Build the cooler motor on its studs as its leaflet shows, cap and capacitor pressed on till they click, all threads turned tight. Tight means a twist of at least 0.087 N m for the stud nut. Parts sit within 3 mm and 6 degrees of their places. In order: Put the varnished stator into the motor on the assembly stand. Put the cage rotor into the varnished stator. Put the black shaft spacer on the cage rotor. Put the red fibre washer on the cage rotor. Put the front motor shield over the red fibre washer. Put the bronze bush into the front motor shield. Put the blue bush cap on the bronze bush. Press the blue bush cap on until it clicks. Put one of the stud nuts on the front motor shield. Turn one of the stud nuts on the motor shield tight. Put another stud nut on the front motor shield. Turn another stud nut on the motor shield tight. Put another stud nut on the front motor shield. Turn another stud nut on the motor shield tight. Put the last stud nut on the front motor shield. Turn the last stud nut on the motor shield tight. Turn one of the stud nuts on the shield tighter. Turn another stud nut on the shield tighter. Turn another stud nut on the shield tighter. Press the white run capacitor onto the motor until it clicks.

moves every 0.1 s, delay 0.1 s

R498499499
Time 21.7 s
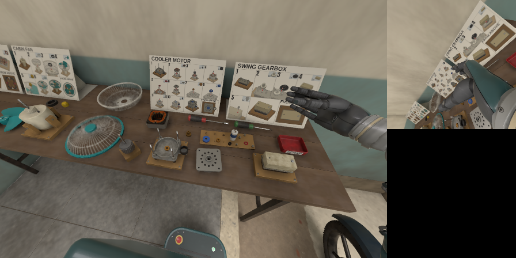C550 R570551322415501552550530581096t515488623i521606624m504606625r487607622l472604602e606605222

B501499505
B504497517
R499500500 B508494534
B512492550
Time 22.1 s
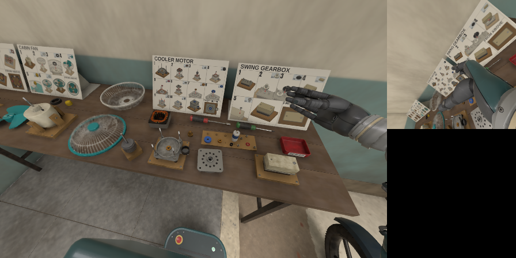C549 R570550322415501552550530581096t515488623i521606624m504606625r487607622l472604602e606605221

B515490562
B516489568
B517488569
B516489566
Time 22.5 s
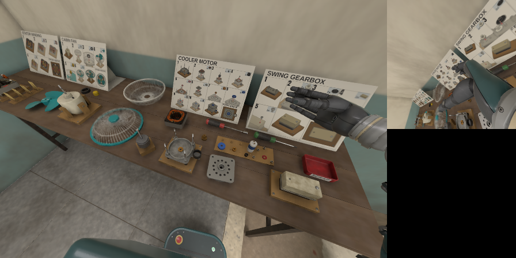C550 R570551322415501552550530581096t515488623i521606624m504606625r487607622l472604602e606605218

B514490558
B510493546
B507495530
B503498514
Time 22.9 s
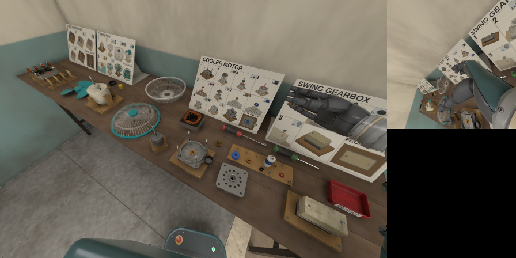C550 R570551322415501552550530581096t515488623i521606624m504606625r487607622l472604602e606605219

hold
hold
hold
hold
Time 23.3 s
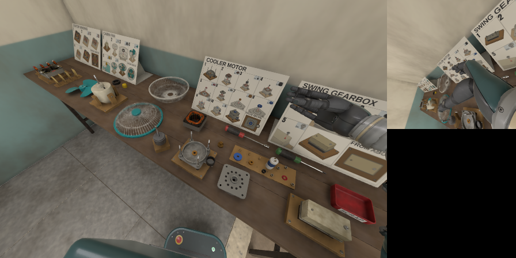C550 R570550322415501552550530581096t515488623i521606624m504606625r487607622l472604602e607605222

hold
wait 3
R498499499
R496497499501499502500
R492495500501497504500
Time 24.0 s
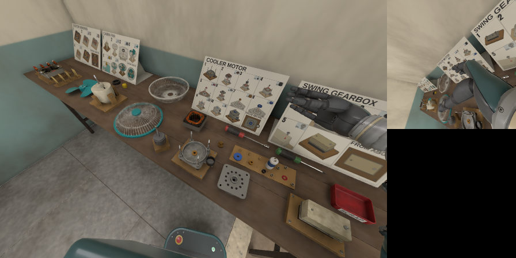C550 R570551322415501552550530581096t515488623i521606624m504606625r487607622l472604602e606605222

R489493500502495506500e500500503
R486490500502493508500e500500503
R484487499503492511500e499501505
R481483498503491513500e498502507
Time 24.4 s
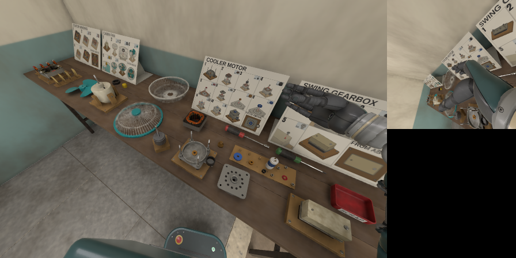C550 R566547322412492546541532585096t515488623i521606624m504606625r487607622l472604602e606605223

R480481498503489515500e498502509
R480478497503488518500e497502511
R481475497503487521500e497503512
R483472497502486523500e497502513
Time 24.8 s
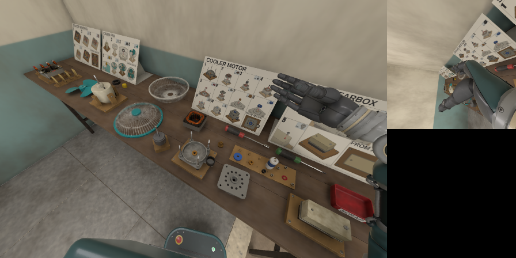C550 R558539321410470531520535591096t515488623i521606624m504606625r487607622l472604602e606606227

R486470497501485525500e496501515
R488469498500485527500e496501516
R492468500498484529500e496501517
R496469503496484530500e496500518
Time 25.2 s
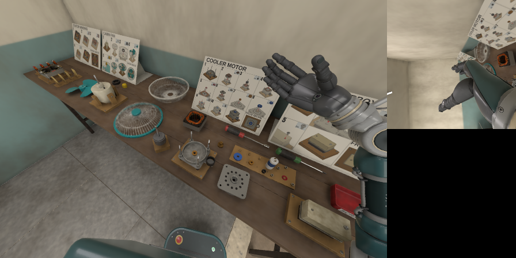C550 R552525320422438512487535593096t515488623i521606624m504606625r487607622l472604602e605606234

R500471507494484532500e495499519
R503474512491483533500e494499520
R503476519487482535500e493498523
R501482528483479537500e493498525
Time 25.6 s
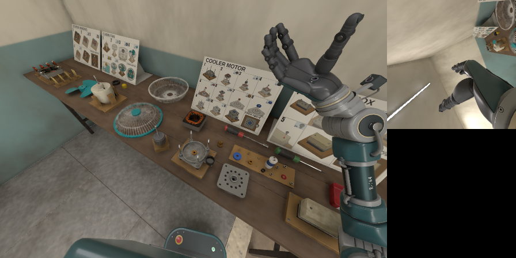C549 R554512323457410504450528582096t515488623i521606624m504606625r487607622l472604602e603606244

R495488536478475539500e490498527
R499504510500501498500e501501496 B500500500
B500500499
R504508493506508488500
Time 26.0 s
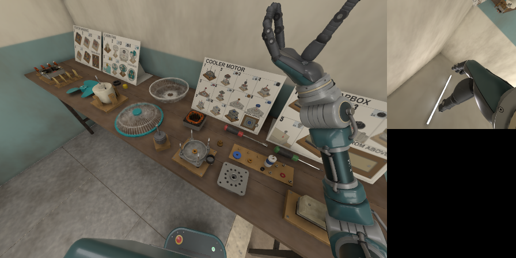C549 R556507333489402515427518565096t515488623i521606624m504606625r487607622l472604602e602605253

hold
hold
R506500497 B500500500
R504499500500500501500
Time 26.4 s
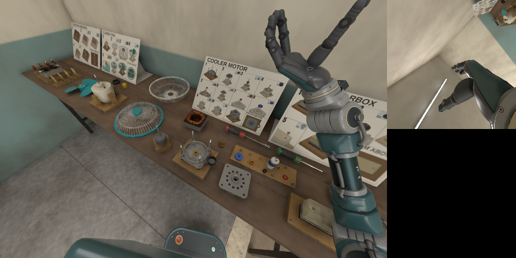C550 R557509328480403512433523571096t515488623i521606624m504606625r487607622l472604602e605605246

R503498504499498503500
R502494505497496506500
R501491506496494509500
R500488509494492513500
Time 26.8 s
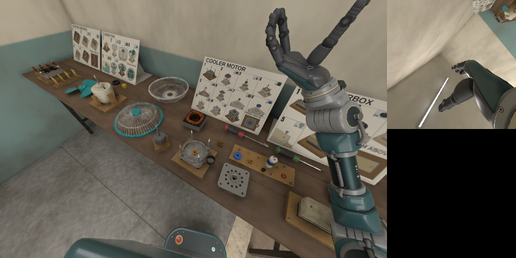C549 R557508329484402513430521569096t515488623i521606624m504606625r487607622l472604602e603605249

R499487513491489517500
R496488517488486519500
R495488519486484521500
R492489520483482523500
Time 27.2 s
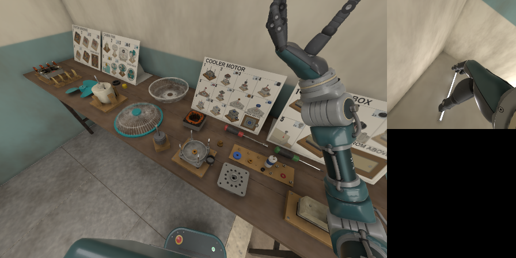C549 R558503334503403524418512556096t515488623i521606624m504606625r487607622l472604602e602603255

R485491520480479524500e499485521
R476494518477477523500e498483523
R467500520473476521500e497482524
R459508521470476518500e498478523
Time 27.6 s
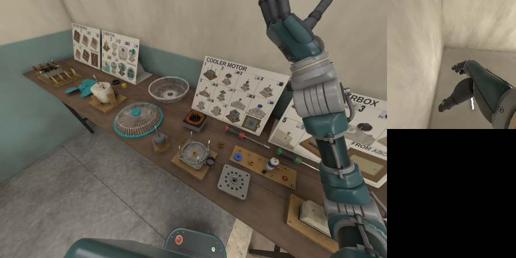C550 R552500342523419554405492529096t515488623i521606624m504606625r487607622l472604602e600596261

R453516520467475516500e499475522
R447524516464475513500e500472521
R444531511462477509500e502468519
R443538505460479506500e503465517
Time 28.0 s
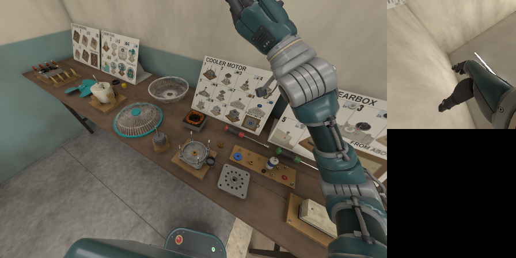C550 R534508352513459591403475502096t515488623i521606624m504606625r487607622l472604602e599587272

R446545499459481503500e504464514
R453549492458484500500e505463511
R462551487458487498500e506462508
R471551482459491497500e506463505
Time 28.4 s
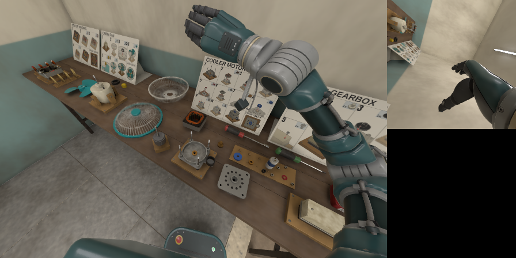C550 R511529353488517598406467494096t515488623i521606624m504606625r487607622l472604602e600573279

R481549478460494496500e504465503
R489544475461497495500e504466501
R495539473463499494500e503466500
R499533472466501493500
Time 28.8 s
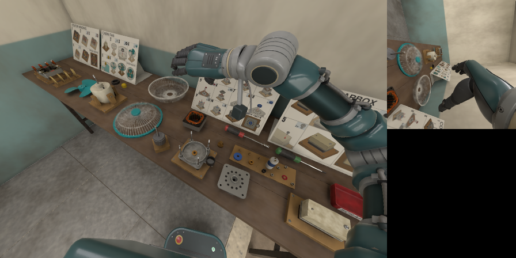C550 R502552344482569570404471504096t515488623i521606624m504606625r487607622l472604602e601557280

R503527472469503493500
R506521473472504494500
R507516475475504494500
R507512478478504495500e505461491
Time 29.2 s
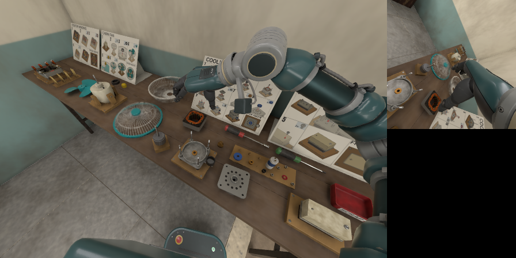C550 R504565331491594532403485519096t515488623i521606624m504606625r487607622l472604602e601550281

R506508482482504496500e506457489
R506503486487504496500e503475493
R504504488490503497500e500492498
R502502493493502498500e501495498
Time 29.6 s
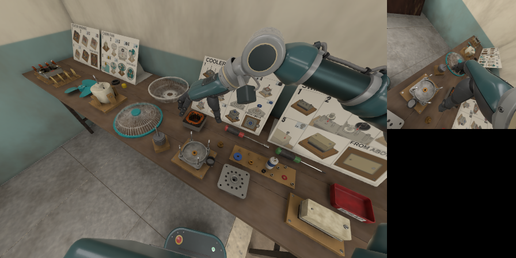C550 R507569322498600506404497527096t515488623i521606624m504606625r487607622l472604602e602539279

hold
hold
R499500499
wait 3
R498500499
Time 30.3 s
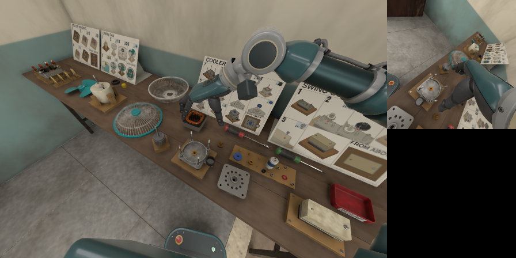C550 R508569320500600500404500529096t515488623i521606624m504606625r487607622l472604602e602537278

R497500498
hold
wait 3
Ri501500500r500492501l500499501
Ri502500500m501500500r500462496l502480507
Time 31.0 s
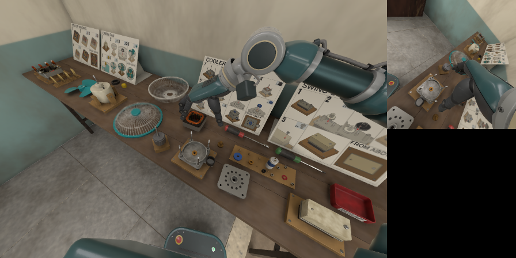C550 R508570320500600500404500529096t515488623i521606624m504606625r487607622l472604602e602537278

Ri502500500m502500500r502437471l505448498
Rr502447450l507438471
Rr502474452l505459452
Rr501496473l502487464
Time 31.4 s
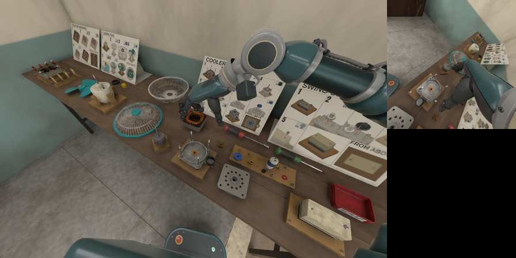C550 R508569320500600500404500529096t515488623i523606624m506606625r489544594l477552599e602537278

Rl500500483
hold
R498501503503496500500t500505501i501491501m500494500r500500499l501501497
R497505511507489501500t500511501i501486501m500489500r500500499
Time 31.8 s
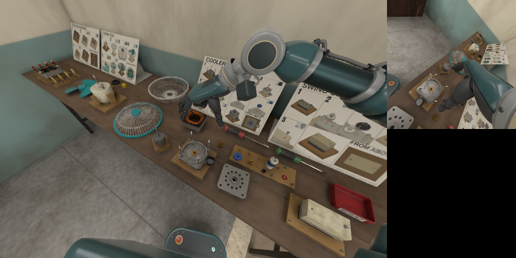C550 R508569320500600500404500529096t515488623i523606624m506606625r490540567l478538562e602537278

R495509519512481501500t500512501i500486500m500488500
R494513526515475500500t500513500i500489500m500488500l500500499
R493516530516472497500t500512500i500488500m500488500
R492518532514470495500t500513500i500488500m500488500e476514522
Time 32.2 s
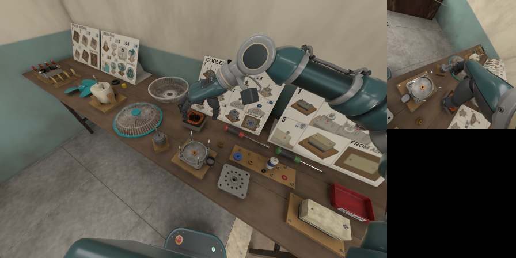C550 R507572326498599513400497509078t515499624i524590625m506595625r490540566l479539560e599543282

R491521534511469492500t500511500i500495500m500488500e469508525
R492524535509469488500t500504500i500496500m500495500
R491528534508469485500t500503500m500496500
R491532533507471481500t500502500
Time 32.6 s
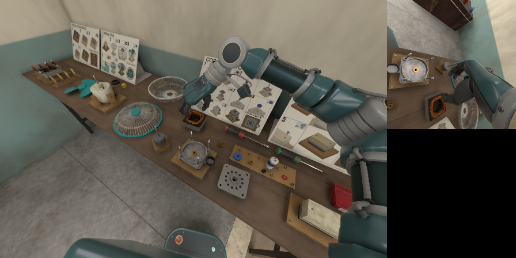C550 R504582343499595530409511460050t515514624i524579625m506579625r490540566l479539560e587547292

R490537532506474477500t500513498i499494499m500493498r500500498l500500498
R490541531505476474500t500501500i500499500m500499500r500500499l501500500
R492539527504479477500i500501500r500500501l500500501e441501516
R494532521502485484500r500500501l500500501e454505509
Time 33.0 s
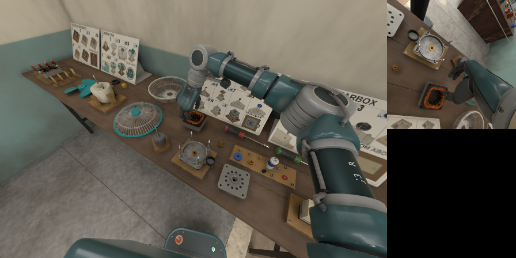C550 R501597357515591539439539431038t515522624i523574625m506574624r490540565l479539558e564548303

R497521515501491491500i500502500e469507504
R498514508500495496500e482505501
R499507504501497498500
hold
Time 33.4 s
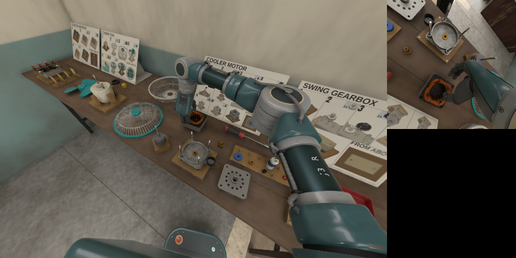C550 R501608365522588542459548423046t515516624i524577625m506577625r490540566l478539560e549550305

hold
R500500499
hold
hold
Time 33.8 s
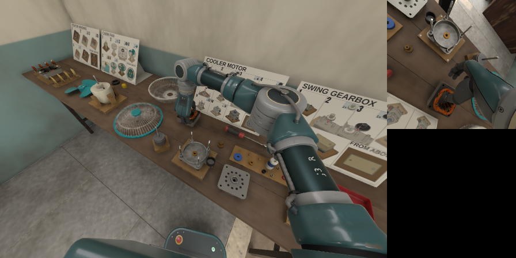C550 R500609365523587543460549423046t515516624i524577625m506577625r490540566l478539560e549551305

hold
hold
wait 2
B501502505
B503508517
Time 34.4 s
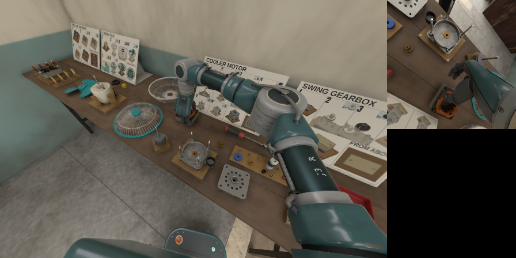C550 R501609365523587543460549423046t515516624i524577625m506577625r490540566l478539560e549551305

B505515530
B505517533
B504512523
hold
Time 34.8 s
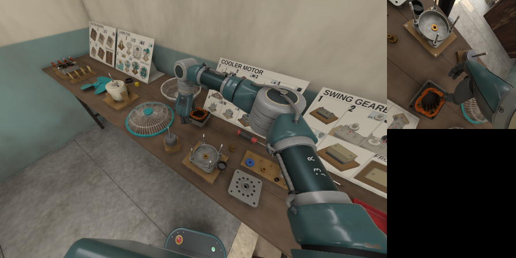C550 R500609365523587543460549422046t515516624i524577625m506577625r490540566l478539560e550551304

R504498497500500501500
hold
R500499499
hold
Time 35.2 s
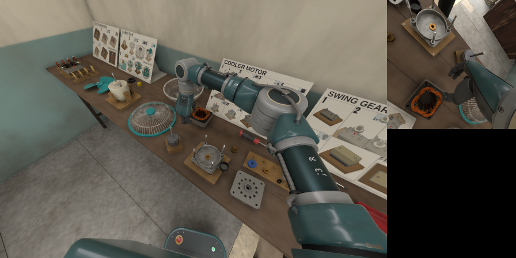C550 R500609365522588543460548422046t515516624i524577625m506577625r490540566l478539560e549551306

hold
R499500499
hold
hold
R501484501500501500500
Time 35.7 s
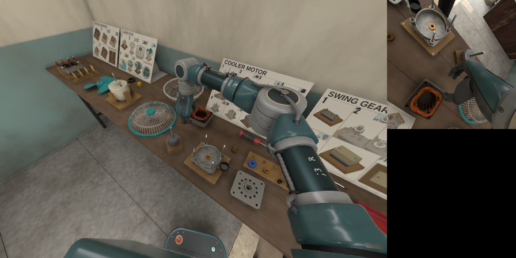C550 R500609365522588543460548422046t515516624i524577625m506577625r490540566l478539560e549551305

R505472505500503500500
R512482513500505500500
R518502520500506499500
R516514519500505499500
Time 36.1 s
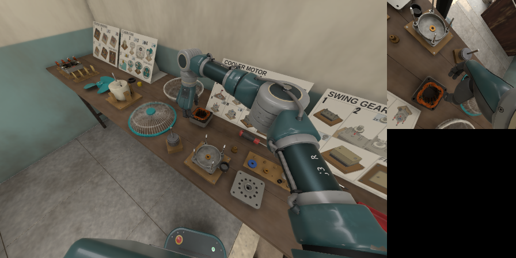C550 R504602370524588542456548424046t515516624i524577625m506577625r490540566l478539560e548548306

R510515512500503500500
R506511505
R504506502
R501503500
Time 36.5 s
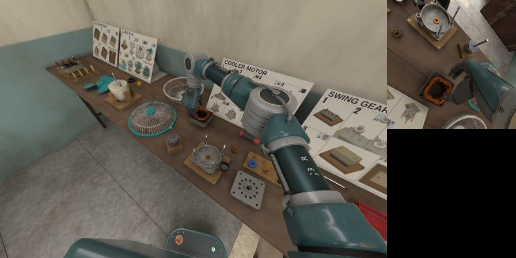C550 R508608374526588540453548426046t515516624i524577625m506577625r490540566l478539560e544551305

hold
R499500499
hold
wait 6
R501499498
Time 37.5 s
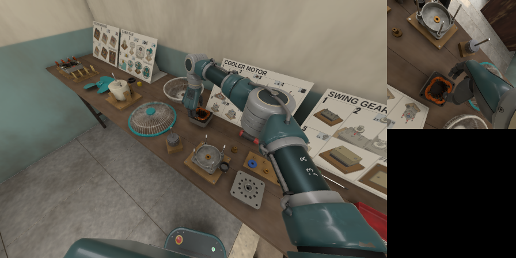C550 R509609375526588541453548426046t515516624i524577625m506577625r490540566l478539560e544552306

hold
hold
hold
R499508498
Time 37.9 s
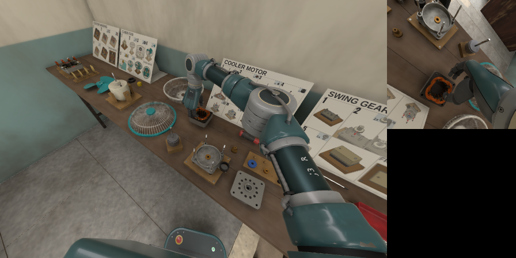C550 R509608375526588541453548426046t515516624i524577625m506577625r490540566l478539560e544552305

R500517498
R500525498
R500528498e496513499
R499528498
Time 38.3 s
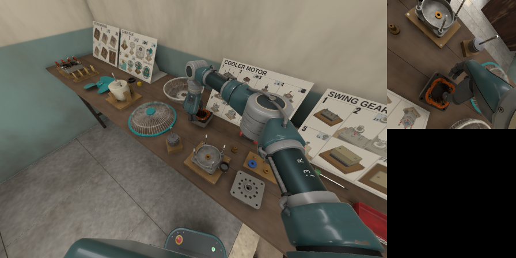C550 R509616374526588540453548426046t515516624i524577625m506577625r490540566l478539560e544555305

R500525498
R500522498
R500518499
R499512499
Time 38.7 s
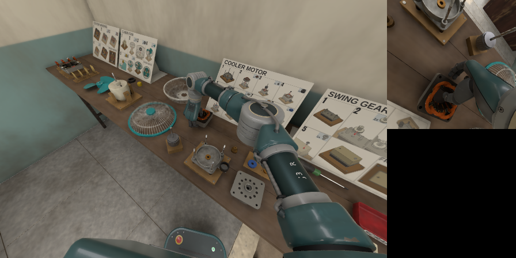C550 R510626374526588540453548426046t515516624i524577625m506577625r490540566l478539560e543561305

R499506498
hold
hold
hold
hold
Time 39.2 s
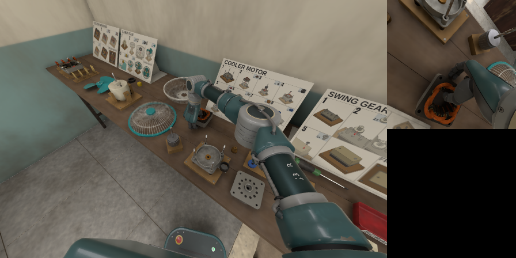C550 R509630374526588541453548426046t515516624i524577625m506577625r490540566l478539560e542563305

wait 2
Rt500506500i500496500m500495500
hold
Ri500495500m500495500
Rt500504500i500496500m501495500
Rt500504500i500496500m501495500
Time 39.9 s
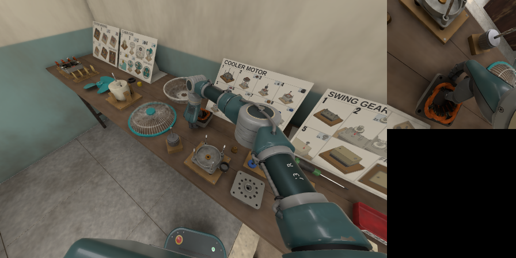C550 R509630374526588541453548426035t515522624i524573625m506572625r490540566l478539560e542563305

Rt500504500i500496500m500495500
Rt500504500i500496500m500495500
Rt500504500i500496500m500500499
Rt500504500i500496500m500501499
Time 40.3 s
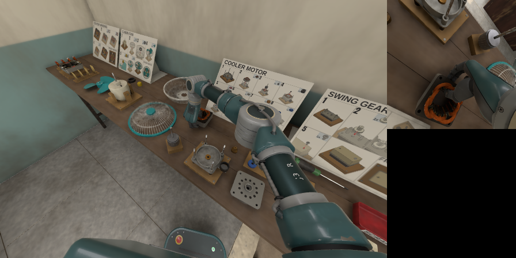C550 R509630374526588540453548426027t515526625i524568625m507567626r490540566l478539560e542563305

Rt500506499i500498500m500495499
Rt502519494i499491497m499488496r500500498l500500498
Rt503531487i498484494m499482493r500500497l501500497
Rt504535485i498482494m499481492r500500497
Rr500500497l501501497
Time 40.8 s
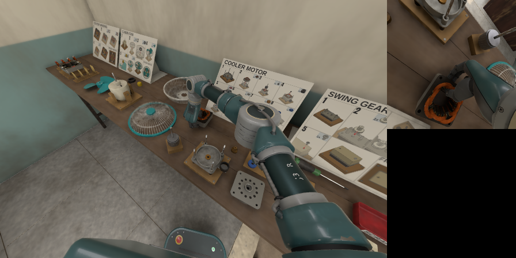C550 R509630374526588540453548426021t515530624i524566625m506566625r490540564l479539558e542563305

Rr500500497
Rr500500497l500500498
Rr500500497l500500498
R500496498
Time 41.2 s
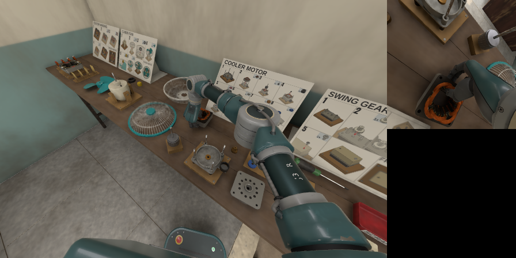C550 R509630374525588540453547425021t515530624i524566625m507566625r490540561l479540555e541563304

R500489498i497482494r500501497l500501498
R500476498502501499500
R499461499t504531486m498480491l500501498
R499452499t504532485i498482494r500501499e506473501
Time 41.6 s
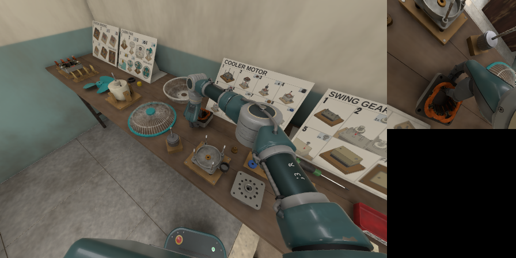C550 R510627373525589539452546425021t515531624i524567625m507567626r490541557l478541552e543561304

R498447496
R499449493
R500453489503501499500r499501499
R501462481
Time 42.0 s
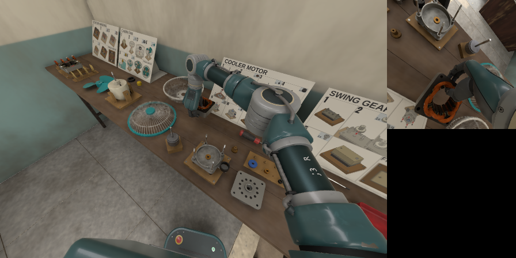C550 R509607373525588539452547426021t516532624i524568625m505567626r490541557l478541551e547550305

R502468472502501499500
R501476463501501499500e532487494
R501484459501502499500e533490492
R502489458e530492492
